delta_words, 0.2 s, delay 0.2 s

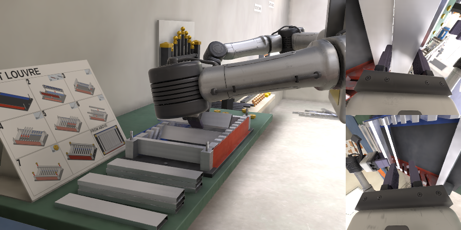R 107 217 1308, -28 71 -65, 28 71 65, 26. L 86 266 1130, 28 71 65, 28 -71 65, 49. Base. Camera 365, 0 23 97, 100 -2 0

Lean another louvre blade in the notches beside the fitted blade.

R right 0 L left 12 down 29 near 27 close 10
